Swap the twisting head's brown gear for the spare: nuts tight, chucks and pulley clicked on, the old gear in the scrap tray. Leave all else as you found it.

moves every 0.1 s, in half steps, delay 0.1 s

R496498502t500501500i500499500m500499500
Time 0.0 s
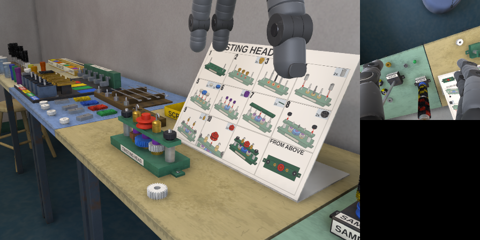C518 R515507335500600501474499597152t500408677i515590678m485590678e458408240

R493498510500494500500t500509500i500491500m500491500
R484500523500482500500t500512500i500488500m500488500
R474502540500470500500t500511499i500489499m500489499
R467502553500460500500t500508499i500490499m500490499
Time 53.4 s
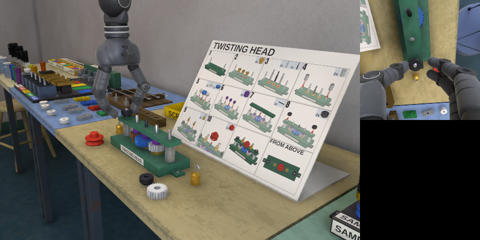C518 R462559456501600500411500454038t500465678i515525677m485526678e498422365

R462500494t500508498
R465498480t500511498
R473500466t500513497e503496486
R489500455t500514497e510496474
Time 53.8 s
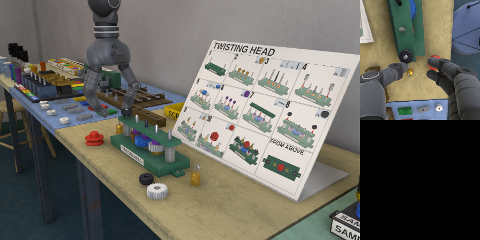C518 R455559457501600501412501453039t500464678i515525677m485526678e496422367

R507500451t500508498e517498466
R521498463
R528500479t500498501
R532498495t500495501
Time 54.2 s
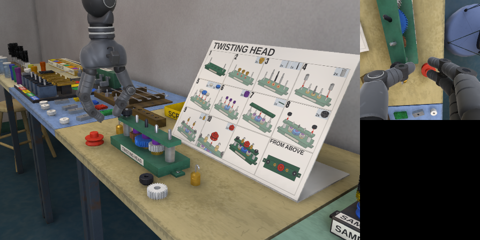C518 R456559448501600501411501454025t500479675i515525677m485526678e499421361

R530498508t500494502
R526496519t500492502
R520498530t500491502
R507498536t500491502
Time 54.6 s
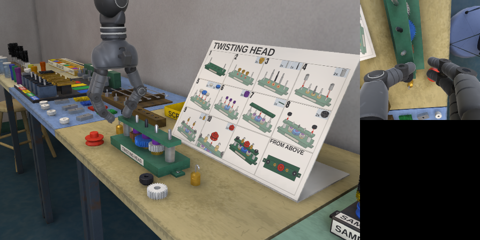C518 R463559448500600500411500454026t500478675i515525677m485526678e501422358

R494498538t500493502e490502526
R484500532e489502528
R478500527t500501500e491504525
R471500518t500503499e493504521
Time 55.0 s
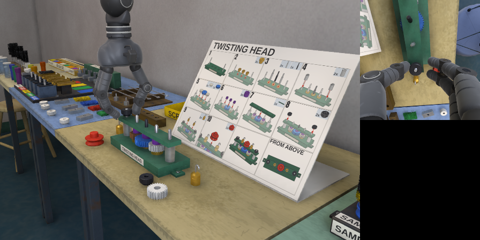C518 R463559454500600500411500455037t500466678i515525677m485526678e499422363

R465498513t500505499
R462498502t500507499
R462500490t500510498
R466500474t500512498
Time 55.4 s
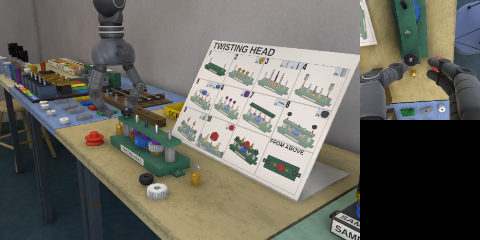C518 R458559457501600500411501454040t500464678i515525677m485526678e496422367

R479500460t500513497
R496500454t500510497
R514498455
R524498470e514498467
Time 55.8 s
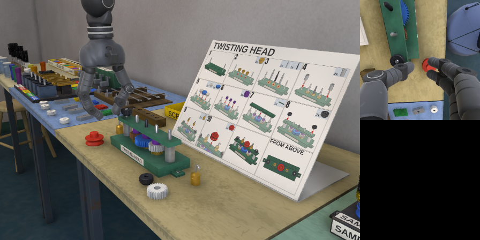C518 R454559451501600501412501453025t500478675i515525677m485526678e498422364

R530498483t500498501
R531498499t500495502
R530498512t500494502
R523498524t500492503
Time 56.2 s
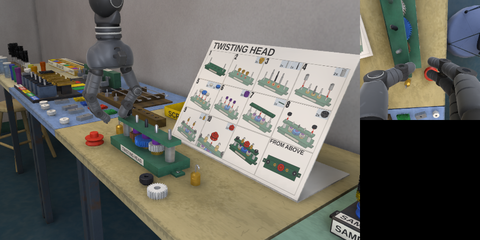C518 R460559446500600500411500454024t500479674i515525677m485526678e500421358

R517498535t500491503
R511498541t500494502
R511496541
R508496527e494500515
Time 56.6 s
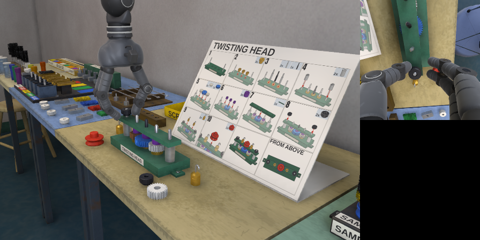C518 R465559452500600500411500455033t500470678i515525677m485526678e500423361

Rt500502499
hold
Rt500502499
R497498501500498500500t500506499i500497500m500497500
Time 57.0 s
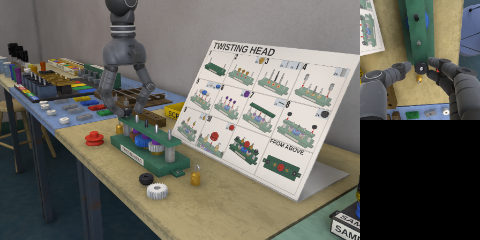C518 R466559456500600500411500454032t500471677i515525677m485526678e499422363

R497498501500490500500t500512500i500490501m500489501
R496498502500476500500t500504499i500498500m500498500
R496498502500456500500t500502500i500499500m500498500
R497498501500438500500t500502499i500498500m500498499e487484502
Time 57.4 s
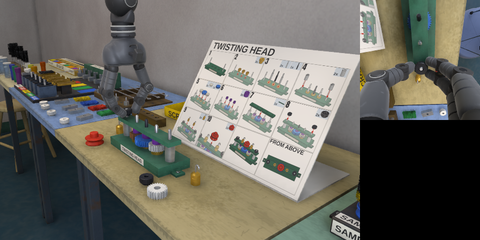C518 R466559456500600500415500447020t500478677i515520678m485522679e498422363

R497498501500422500500t500508498i500494499m500492498
R496498502500412500500t500514496i500489497m500488497
R496498502500406500500t500517494i500488496m500486496e476476505
R497498501499404502500
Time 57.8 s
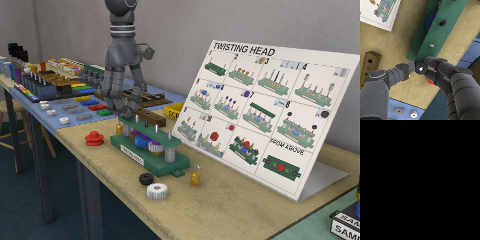C518 R466559456500600501454501411018t500479676i515519678m485520678e495418363

R496496500499404502500m500486495
R496498500500404500500e474476506
R497498498500404500500
R495498497498404499500
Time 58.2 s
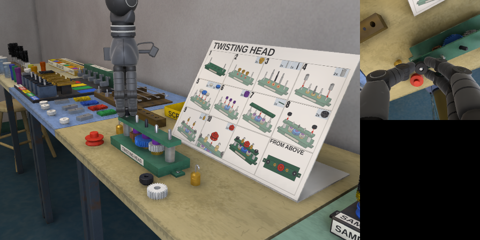C518 R466559456500600501522501402017t500480676i515518678m485520678e489412364

R497498498497404501500e470476508
R498498496499408502500
R498494496500432500500
R499490497500460500500
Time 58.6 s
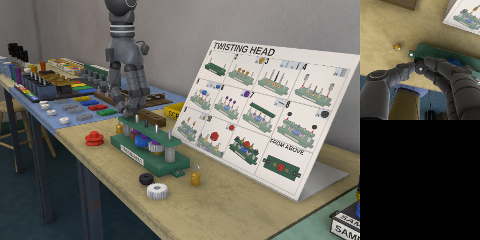C518 R465559456499600500579501439017t500480677i515518678m485520678e483407366

R499492497500482500500
hold
R498498499498500499500
hold
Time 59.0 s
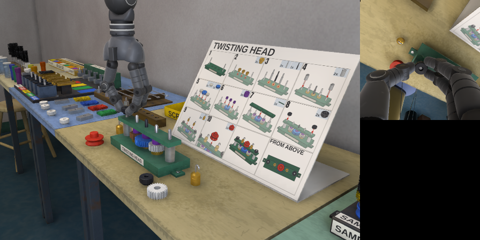C518 R465558456499600501590501455017t500479677i515518678m485520678e481405365

hold
R499478497
R497458498500504500500t500514494i500492497m500488496e489480482
R491440504500520500500m500489496e487476479
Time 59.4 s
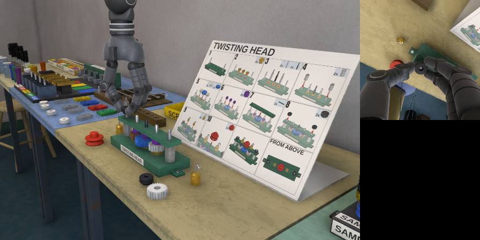C518 R465557456499600500590501456017t500479677i515517678m485520678e480404365

R482436511500540500500t500511496i500494498m500491497e489482482
R472456521500564500500t500509497i500495498m500491497e501502498
R462480527500586500500t500511496i500493498m500490497e513520517
R458504529500594500500t500512495i500492497m500489496e521532532
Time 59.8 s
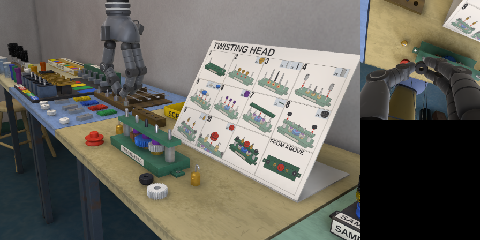C518 R462546458499600501574501433017t500480676i515518678m485520678e478400362

R459516527501592498500
R459526527501592498500
R460532526500592500500
R462540527500592500500e523554550
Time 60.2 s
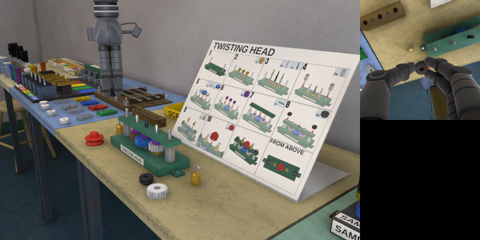C518 R454548464500600501516501401017t500480676i515518678m485521678e482408369

R461552528501592498500e520560555
R458560529501592498500e519568559
R463570525501584498500e522574558
R468578521501574498500e523576557
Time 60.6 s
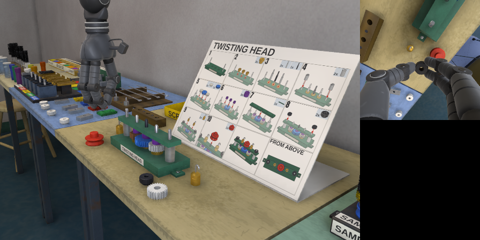C518 R446559469500600500451500413017t500480676i515518678m485521678e487420380

R476576514503552499500e519568548
R486564508502530501500e513552535
R494542503500512500500e510534519
R497528501t500509497i500494498m500490497
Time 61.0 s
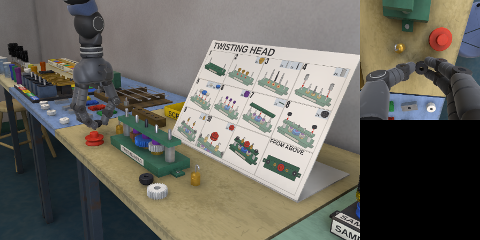C518 R441575473500600500421500439017t500480676i515518678m485521678e490433390

R498514499t500508498i500495499m500491497
R498504499
Rt500509496i500495498
Rt500511496i500493498m500491497
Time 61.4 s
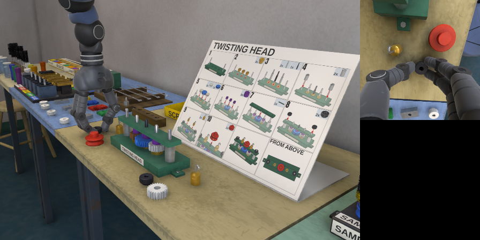C518 R441578473500600500420500440018t500479677i515518678m485520678e491436392

Rt500510496
R500500500t500505499i500497499m500496499
R498498499t500499500i500501500m500500501
R498496499t500498500i500502500m500502500
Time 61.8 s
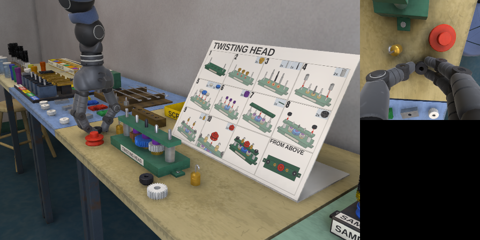C518 R441578473500600500420500440018t500479676i515518678m485520678e491436391

R497496501t500497500i500503500m500503500
R497494501t500497500i500504500m500504500
R497492501t500491500i500511500m500510500
R498480499t500489500i500512500m500510500
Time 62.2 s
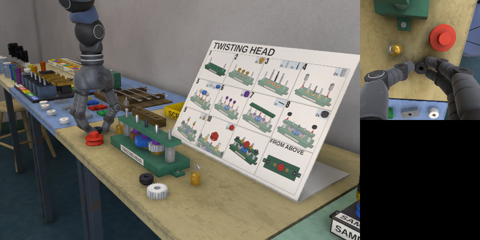C518 R441578473500600500420500440024t500476677i515521678m485523678e490436391

R499466497
R509448489
R522438478
R540432463500502500500e515456433
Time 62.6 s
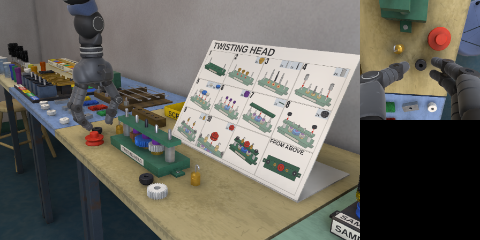C518 R442572472500600500420500440045t500465677i515533678m485533678e490432388

R554436445e522456416
R567442434e530462407
R572450430e532470403
R574460429e532476403
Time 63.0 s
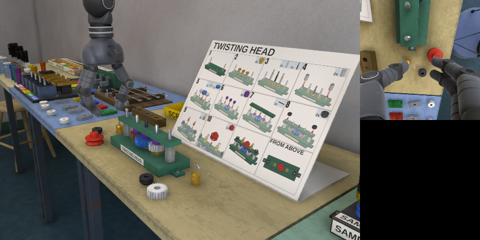C518 R453559461500600501420501440046t500465677i515533678m485533678e495423371

R576466426e530482402
R575476428e529490408
R573488428e526496414
R561506440e524506433
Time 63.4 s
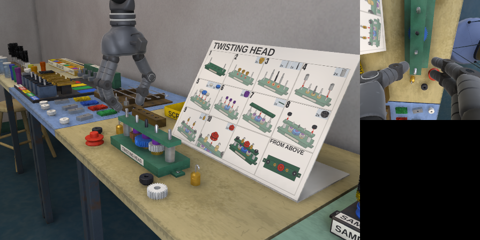C518 R469552446500600501420501440046t500465677i515533678m485533678e501419350

R546524455e525516456
R526542474e523526488
R510552490e523532508
R501548498e518530517
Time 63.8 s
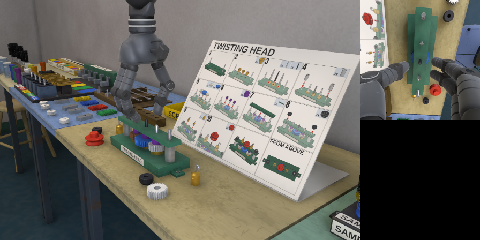C518 R480556436500600501420500440046t500465677i515533678m485533678e506421340

R497534501e513522514
R497516501
hold
hold
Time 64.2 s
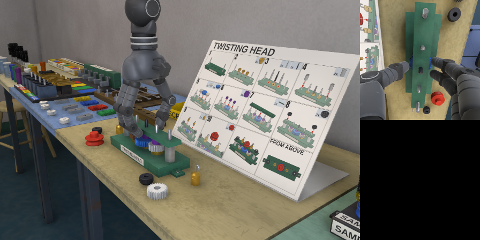C518 R481564436500600500420500440046t500465677i515533678m485533678e508425343

R497498501
Rt500502500i500498500m500498500
Rt500511500i500490500m500489500
Rt500505499i500497499m500496499
R499498502t500502500i500499500m500498500
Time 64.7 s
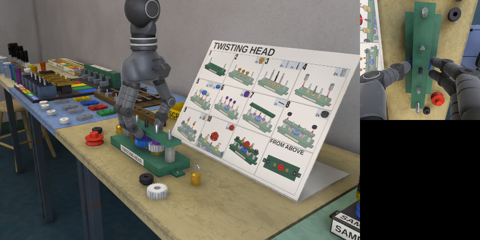C518 R481565436500600500420500440035t500471677i515529678m485528678e508426343

Rt500501500i500495500m500499500
Rt500500501i500496500m500499500
R497498501t500500499i500495500m500499500
Rt500509497i500494498m500493498
Rt500519493i500486495m500485495
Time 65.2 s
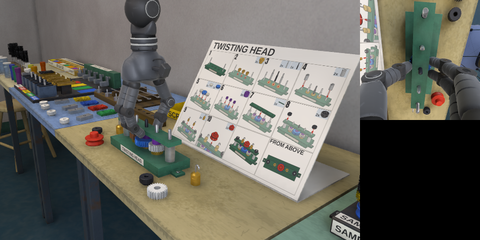C518 R481565436500600500420500440034t500471677i515527678m485528678e508426343

Rt500527489i500479492m500479492
Rt500525490m500480493
R497486501t500525490i500479493m500479493
R497472501
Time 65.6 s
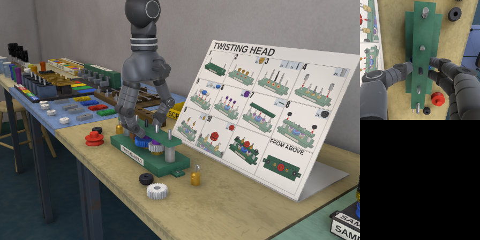C518 R481565436500600500420500440029t500475676i515526678m485526677e508426343

R497452501
R496438502
R495430513500500500500e478468490
R492438530e474470509
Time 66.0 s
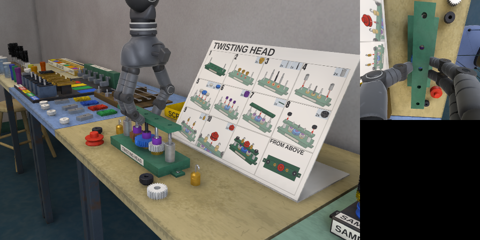C518 R481555436500600501420501440028t500475676i515526678m485526678e506422340

R486454557e474480538
R481474579e477496565
R479494594e479508587
R478508600e479518594
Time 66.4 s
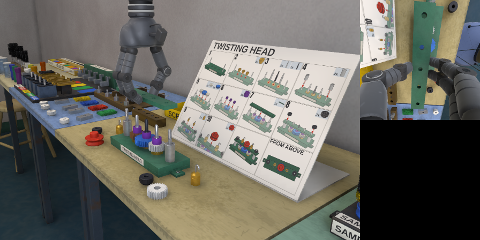C518 R478547449500600500420500440028t500475676i515526678m485526678e501417347

R477518602e480526597
R478522600e478530596
R479528598e476534595
R479534598e475538594
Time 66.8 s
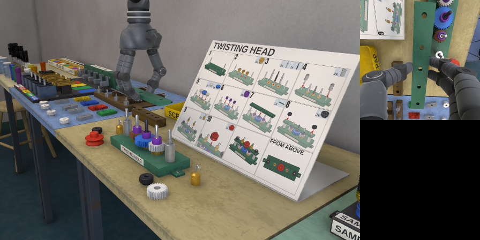C518 R474552470500600500420499440028t500475676i515526678m485526678e495421367

R480536592e474540586
R481536583e475542580
R484532569e479538566
R486528557e483534555
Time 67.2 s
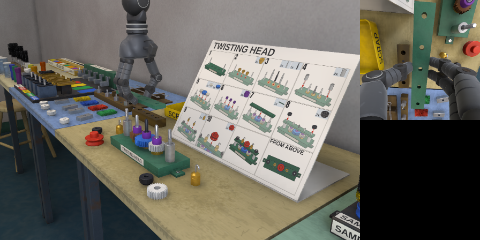C518 R470560489500600499420499440028t500475676i515526678m485526678e489429386

R493522537503498499500e490528538
R494518522e496522523
R495510509
hold
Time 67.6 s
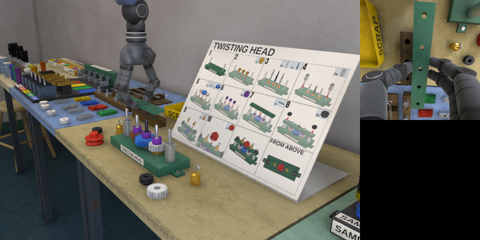C518 R468566496500600500420500440028t500475676i515526678m485526678e486434395

hold
hold
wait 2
R500496500
hold
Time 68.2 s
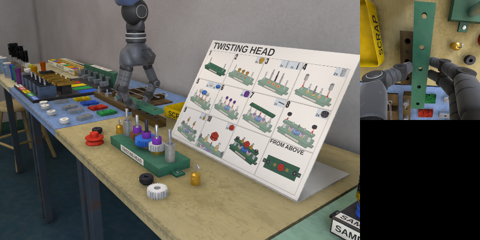C518 R468566496500600500420500440028t500475676i515526678m485526678e487434395

R498496499
hold
R498496499
R502496501
R512494511
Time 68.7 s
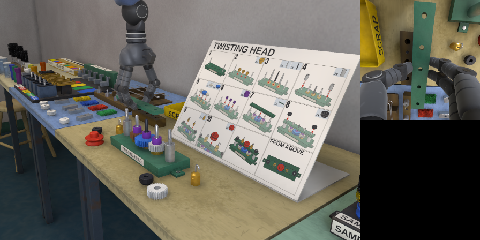C518 R469566496500600500420500440028t500475676i515526678m485526678e487434395

R521494519500502500500
R527496525
R526506524
R516518516
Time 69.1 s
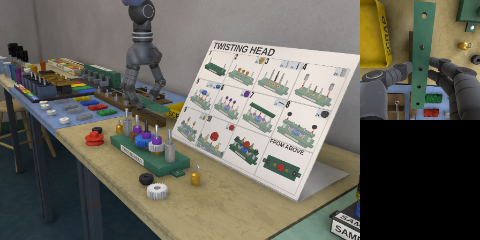C518 R474566500499600500420500440028t500475676i515526678m485526678e486436396

R505526507
R500528500
R498522499
R498516499
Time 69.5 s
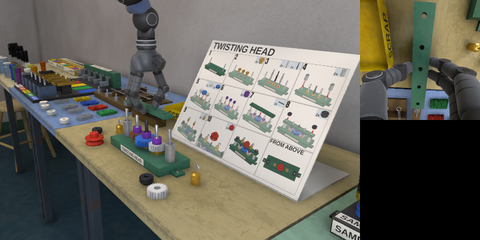C518 R475572501500600500420500440028t500475676i515526678m485526678e487440399

R498510499498500499500
hold
hold
Rt500522491i500481493m500482494
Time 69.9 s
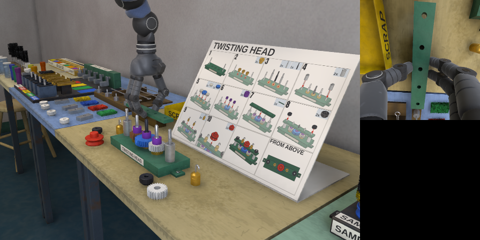C518 R475574501500600500420500440028t500475676i515526678m485526678e487442400

Rt500510497i500491498m500492498
R498494499t500499500i500501500m500501500
R498490499t500498500i500502500m500502500
R498478499t500498500i500503500m500503500
R498460496t500498500e492478493
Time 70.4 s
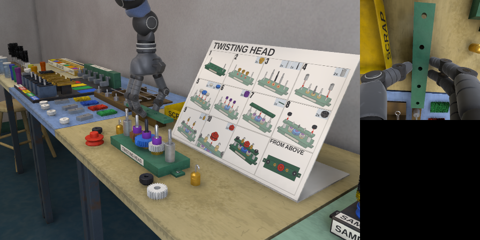C518 R475573501500600500420500440033t500472676i515528678m485528678e487441400

R496446482i500502500e497464477
R497438461t500498500m500501500e505458459
R496442434t500498500m500501500e519456437
R496448413t500498500m500501500e530456423
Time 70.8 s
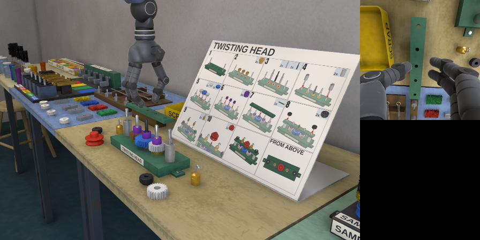C518 R475562496500600500420500440037t500470676i515530678m485529678e486434395

R497458400e535460414
R497466395e534466411
R497474392e535472410
R495478391e532476410
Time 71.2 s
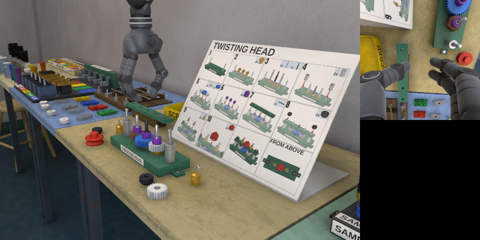C518 R475554475500600501420501440039t500469676i515530678m485530678e493424376

R495484396e530480414
R496488406e525486422
R495496419e520492436
R495502435
